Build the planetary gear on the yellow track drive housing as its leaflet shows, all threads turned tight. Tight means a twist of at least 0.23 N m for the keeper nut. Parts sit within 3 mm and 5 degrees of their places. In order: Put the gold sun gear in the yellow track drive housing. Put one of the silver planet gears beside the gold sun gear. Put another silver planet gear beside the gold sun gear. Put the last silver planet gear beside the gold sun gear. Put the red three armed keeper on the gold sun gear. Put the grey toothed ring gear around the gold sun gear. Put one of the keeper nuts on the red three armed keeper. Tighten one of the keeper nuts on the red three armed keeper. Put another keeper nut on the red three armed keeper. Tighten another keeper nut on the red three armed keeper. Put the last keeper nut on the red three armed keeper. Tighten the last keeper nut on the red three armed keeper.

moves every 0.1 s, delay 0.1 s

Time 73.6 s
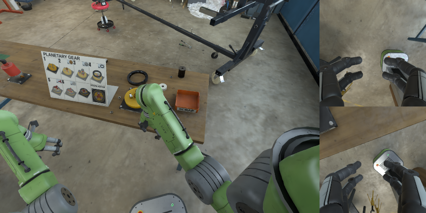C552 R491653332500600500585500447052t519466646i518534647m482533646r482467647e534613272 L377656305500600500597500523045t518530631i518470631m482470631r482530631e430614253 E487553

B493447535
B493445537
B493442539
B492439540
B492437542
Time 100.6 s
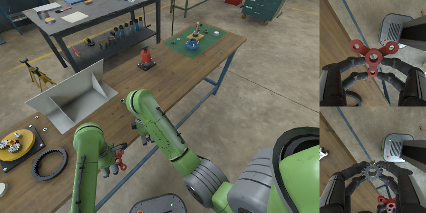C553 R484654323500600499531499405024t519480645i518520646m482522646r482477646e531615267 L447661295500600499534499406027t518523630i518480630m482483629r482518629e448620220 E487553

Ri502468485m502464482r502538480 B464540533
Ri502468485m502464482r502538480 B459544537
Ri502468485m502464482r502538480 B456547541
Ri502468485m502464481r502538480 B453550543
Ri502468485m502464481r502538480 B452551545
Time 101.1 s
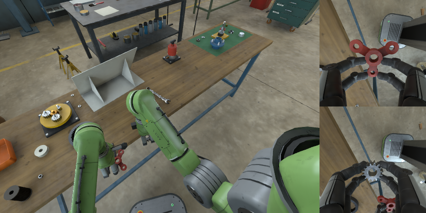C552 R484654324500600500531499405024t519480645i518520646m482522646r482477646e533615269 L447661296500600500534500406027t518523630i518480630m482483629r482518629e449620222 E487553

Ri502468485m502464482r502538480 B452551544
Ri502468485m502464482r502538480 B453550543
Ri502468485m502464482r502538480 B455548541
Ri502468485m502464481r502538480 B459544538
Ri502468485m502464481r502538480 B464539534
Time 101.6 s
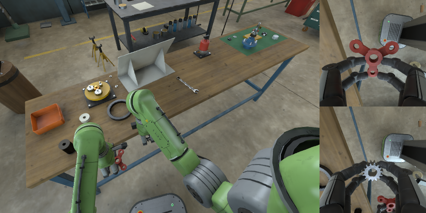C552 R485653325501600500531500405024t519480645i518520646m482522646r482477646e536615273 L448662297501600500534500406027t518523630i518480630m482483629r482518629e452620226 E487553

R503499501500501501500i502468485m502464481r502538480 B469533529
Ri502468485m502464482r502538480 B475527523
Ri502468485m502464482r502538480 B483520517
Ri502468485m502464481r502538480 B490512510
Ri502468485m502464481r502538480
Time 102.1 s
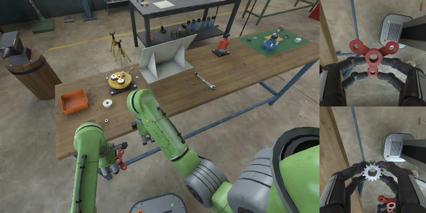C552 R485653325500600500530500405024t519480645i518520646m482522646r482477646e534615271 L448661297501600500534500406027t518523630i518480630m482483629r482518629e450621224 E487553

Ri502468485m502464481r502538480 B499502499
Ri502468485m502464482r502538480 B500504497
Ri502468485m502464482r502538480 Li500512493r500492496 B500508496
Ri502468485m502464481r502538480 B500512494
Ri502468485m502464481r502538480 B500515493
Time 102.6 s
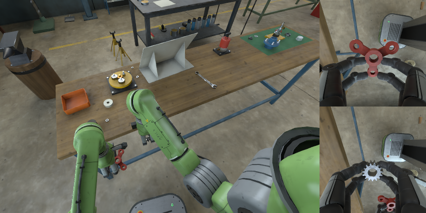C552 R484654324500600500531500405024t519480645i518520646m482522646r482477646e532615269 L447661296500600500534500406027t518523630i518480630m482483629r482518629e448620222 E487553

Ri502469485m502464481r502538480 B500518491
Rt498522490i502468485m502464481r502538480 B500521490
Ri502468485m502464481r502538480 B500524488
Ri502468485m502464481r502538480 B500526486
Ri502469485m502464481r502538480 B500529484
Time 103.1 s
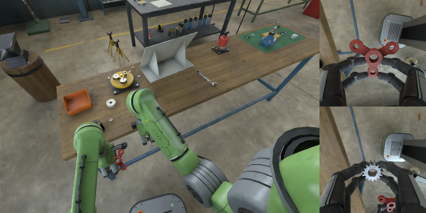C552 R484653325500600500531500405024t519480645i518520646m482523646r482477646e532615270 L447661296500600500534500406027t518523630i518480630m482483629r482518629e449620222 E487553

Ri502469485m502464481r502538480 B500532483
Ri502469485m502464481r502538480 B500535482
Ri502469485m502464481r502538480 B500538481
Ri502469485m502464481r502538480 B499541480
Ri502469485m502464481r502538480 B500543478
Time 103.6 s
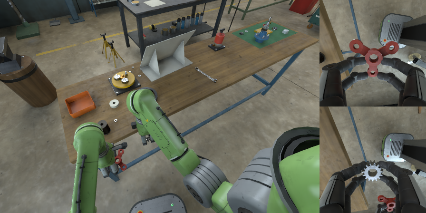C552 R484653325500600500531500405024t519480645i518520645m482523646r482477646e532615270 L447661296500600500534500406027t518523630i518480630m482483629r482518629e449620222 E487553

Ri502469485m502464481r502538480 B500545477
Ri502469485m502464481r502538480 B500548475
Ri502469485m502464481r502538480 B500551474
Ri502469485m502464481r502538480 B501552473
Ri502469485m502464481r502538480 B500554472
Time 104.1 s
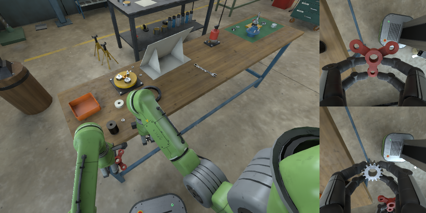C552 R484653325500600500531500405024t519480645i518520645m482523646r482477646e532615270 L447661296500600500534500406027t518523630i518480630m482483629r482518629e449620223 E487553

Ri502469486m502464482r502538480 Lm500506498r500492497 B500556471
Ri502469486m502464482r502538480 B500559470
R500499499i502469485m502464481r502538480 B501560469
Ri502469485m502464481r502538480 B501562469
Ri502469485m502464481r502538480 B501563468
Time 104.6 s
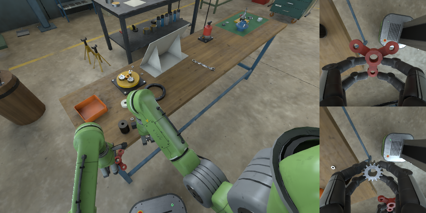C552 R484653325500600500531500405024t519480645i518520646m482523646r482477646e532615270 L447661296500600500534500406027t518523630i518480630m482483629r482518630e449620223 E487553

Ri502469485m502464481r502538480 B501565467
Ri502469485m502464481r502538480 B501566466
Ri502469486m502464482r502538480 B501567465
Ri502469486m502464482r502538480 B500567465
Ri502469485m502464481r502538480 B501569465
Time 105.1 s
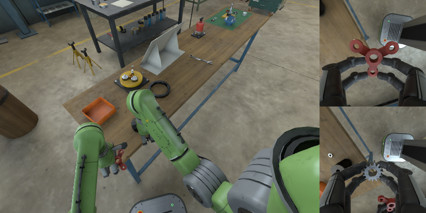C552 R484653325500600500531500405024t519480645i518520646m482523646r482477646e535615271 L447661296500600500534500406027t518523630i518480630m482483629r482518630e453620223 E487553

Ri502469485m502464481r502538480 B501570465
Ri502469485m502464481r502538480 B501570464
Ri502469486m502464482r502538480 B501570464
Ri502469486m502464482r502538480 B501570464
Ri502469485m502464481r502538480 B501570464
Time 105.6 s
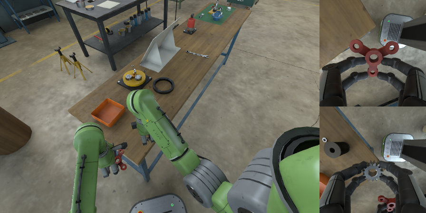C552 R484653325500600500531500405024t519480645i518520646m482523646r482477646e533615270 L447661296500600500534500406027t518523630i518480630m482483629r482518630e450620223 E487553

Ri502469485m502464481r502538480 B501571463
Ri502469485m502464481r502538480 B501571463
Ri502469486m502464482r502538480 B501571464
Ri502469486m502464482r502538480 B501570465
Ri502469486m502464482r502538480 B501569464
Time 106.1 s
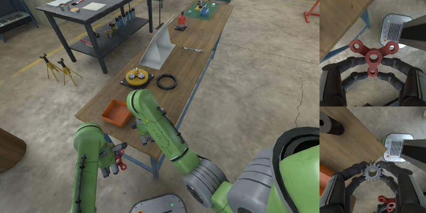C552 R484653325500600500531500405024t519480645i518520646m482523646r482477646e533615270 L447661296500600500534500406027t518523630i518480630m482483629r482518630e449620223 E487553

Ri502469485m502464481r502538480 B501569464
Ri502469485m502464481r502538480 B501568465
Ri502469486m502464482r502538480 B501567466
Ri502469486m502464482r502538480 B501565467
Ri502469486m502464482r502538480 B500564467
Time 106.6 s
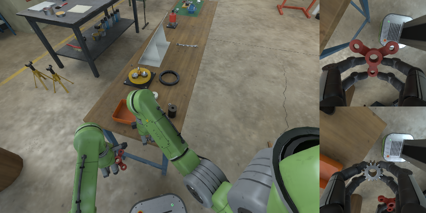C552 R484653325500600500531500405024t519480645i518520646m482523646r482477646e533615270 L447661296500600500534500406027t518523630i518480630m482483629r482518630e450620223 E487553

Ri502469485m502464481r502538480 B500563468
Ri502469485m502464481r502538480 B501562468
Ri502469486m502464482r502538480 B501560469
Ri502469486m502464482r502538480 B500558470
Ri502469486m502464482r502538480 B500556471
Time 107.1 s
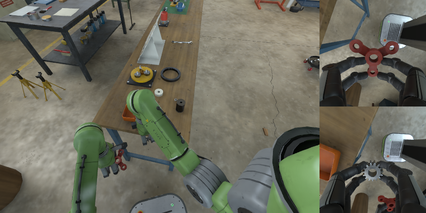C552 R484653325500600500531500405024t519480645i518520646m482523646r482477646e533615270 L447662296500600500534500406027t518523630i518480630m482483629r482518630e450620223 E487553

Ri502469485m502464481r502538480 B501554472
Ri502469485m502464481r502538480 B501552473
Ri502469486m502464482r502538480 B500550475
Ri502469486m502464482r502538480 B500548476
Ri502469486m502464482r502538480 B500545477
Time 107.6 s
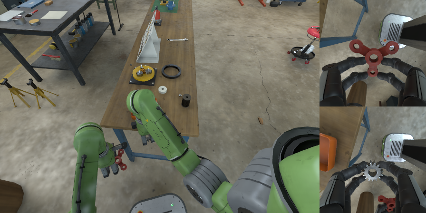C552 R484653325500600500531500405024t519480645i518520646m482523646r482477646e533615270 L447662296500600500534500406027t518523630i518480630m482483629r482518630e450620223 E487553

Ri502469486m502464482r502538480 B500543478
Ri502469486m502464482r502538480 B500540479
Ri502469486m502464482r502538480 B500537481
Ri502469485m502464481r502538480 B500534482
Ri502469485m502464481r502538480 B500532484
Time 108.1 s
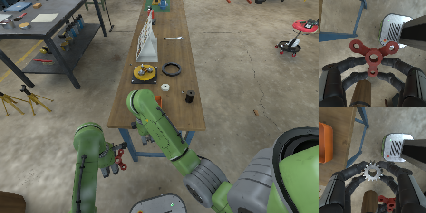C552 R485653325500600500531500405024t519480645i518520646m482523646r482477646e535615271 L448662296501600500534500406027t518523630i518480630m482483629r482518630e452620223 E487553

Ri502469486m502464482r502538480 B500529485
Ri502469486m502464482r502538480 B499526487
Ri502469486m502464482r502538480 B499524488
Ri502469486m502464482r502538480 B500521489
Ri502469486m502464482r502538480 B500517491
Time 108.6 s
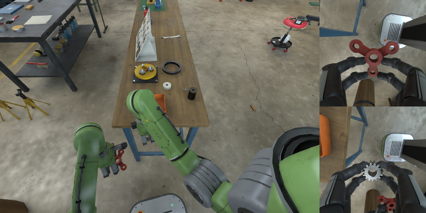C552 R484653325500600500531500405024t519480645i518520646m482523646r482477646e533615270 L447661296500600500534500406027t518523630i518480630m482483629r482518630e450620223 E487553

Ri502469486m502464482r502538480 B500513493
Ri502469486m502464482r502538480 B500511495
Ri502469486m502464482r502538480 B500508496
Ri502469486m502464482r502538480 B500505497
Ri502469486m502464482r502538480
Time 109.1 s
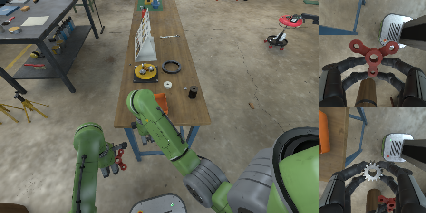C552 R484653325500600500531500405024t519480645i518520646m482523646r482477646e533615270 L447662296500600500534500406027t518523630i518480630m482483629r482518630e450620222 E487553

Ri502469486m502464482r502538480 B501502498
Ri502469486m502464482r502538480 B501505497
Ri502469486m502464482r502538480 B502509494
Ri502469486m502464482r502538480 B503513491
Ri502469486m502464482r502538480 B505516489
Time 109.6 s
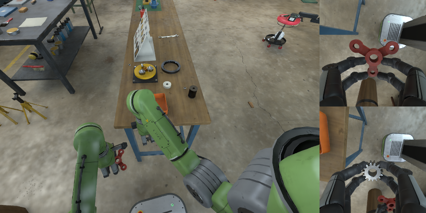C552 R484653325500600500531500405024t519480645i518520646m482523646r482477646e531615270 L447661296500600500534500406027t518523630i518480630m482483629r482518630e448620222 E487553

Ri502469486m502464482r502538480 B506519487
Ri502469486m502464482r502538480 B507523484
Ri502469486m502464482r502538480 B508526481
Ri502469486m502464482r502538480 B509529479
Ri502469486m502464482r502538480 B509532477
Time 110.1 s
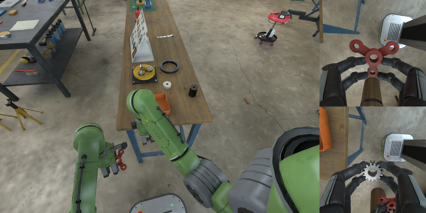C552 R484653325500600500531500405024t519480645i518520646m482523646r482477646e533615270 L447661296500600500534500406027t518523630i518480630m482483629r482518630e451620222 E487553

Ri502469486m502464482r502538480 B510535475
Ri502469486m502464482r502538480 B511539473
Ri502469486m502464482r502538480 B513541471
Ri502469486m502464482r502538480 B513544469
Ri502469486m502464482r502538480 B514547467
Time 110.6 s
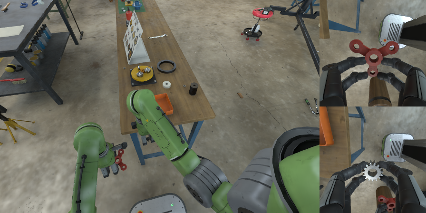C552 R484653325500600500531500405024t519480645i518520646m482523646r482477646e532615270 L447661296500600500534500406027t518523630i518480630m482483630r482518630e449620223 E487553

Ri502469486m502464482r502538480 B515549465
Ri502469486m502464482r502538480 B516551463
Ri502469486m502464482r502538480 B517554461
Ri502469486m502464482r502538480 B518556460
Ri502469486m502464482r502538480 B518558459
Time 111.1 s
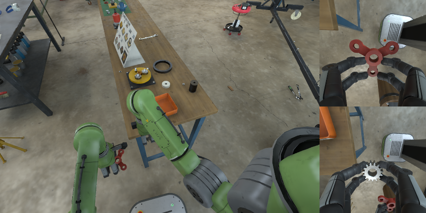C552 R484653325500600500531500405024t519480645i518520646m482523646r482477646e532615270 L447661296500600500534500406027t518523630i518480630m482483630r482518630e449620223 E487553

Ri502469486m502464482r502538480 B518560458
Ri502469486m502464482r502538480 B519562456
Ri502469486m502464482r502538480 B521563455
Ri502469486m502464482r502538480 B521564454
Ri502469486m502464482r502538480 B521566453
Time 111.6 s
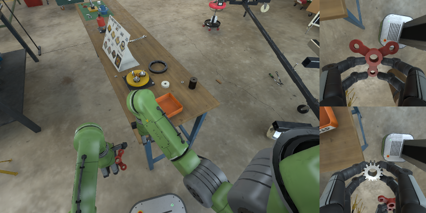C552 R484653325500600500531500405024t519480645i518520646m482523646r482477646e532615270 L447661297500600500534500406027t518523630i518480630m482483630r482518630e449620223 E487553

Ri502469486m502464482r501538480 B521567452
Ri502469486m502464482r501538480 B522568451
Ri502469486m501464482r501538480 B522568451
Ri502469486m501464482r501538480 B522569450
Ri502469486m501464481r501538480 B522570450
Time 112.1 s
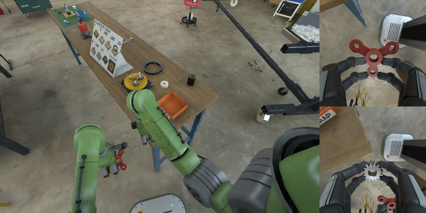C552 R484653325500600500531500405024t519480645i518520646m482523646r482477646e536615271 L447661297500600500534500406027t518523630i518480630m482483630r482518630e453620222 E487553

Ri502469486m501464481r501538480 B523571450
Ri502469486m501464482r501538480 B523570450
Ri502469486m501464482r501538480 B523570450
Ri502469486m501464482r501538480 B522569450
Ri502469486m501464481r501538480 B522569451
